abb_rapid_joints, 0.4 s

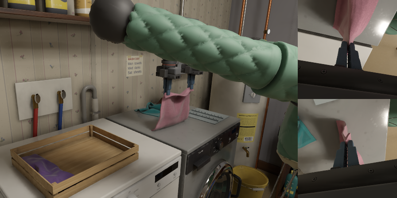R joints 102 41 -95 119 -82 88 -13, 654 -88 211, 0 0 -100, -100 -1 0, 4. L joints 112 42 -107 119 102 -80 -16, 657 116 210, 1 0 -100, -100 0 -1, 4. Torso joints 653. Base. Camera 36 944 449, 64 -72 -26, -74 -67 4
T_ROB_R: MoveAbsJ [101.6,40.8,-95.1,118.6,-81.8,87.8,-13.1], vmax, fine, tool0;
T_ROB_R: g_MoveTo 4.2;
T_ROB_L: MoveAbsJ [111.7,42.1,-107.3,119.2,101.9,-80.1,-15.9], vmax, fine, tool0;
T_ROB_L: g_MoveTo 4.1;
Set_torso [653.5];
Set_base [0.0,0.0,0.0];

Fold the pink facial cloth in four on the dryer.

T_ROB_R: MoveAbsJ [103.8,42.9,-94.7,124.8,-79.5,88.1,-9.1], vmax, fine, tool0;
T_ROB_R: g_MoveTo 4.9;
T_ROB_L: MoveAbsJ [113.6,43.2,-105.9,125.6,103.5,-80.7,-10.6], vmax, fine, tool0;
T_ROB_L: g_MoveTo 4.7;
Set_base [-0.1,0.0,0.0];
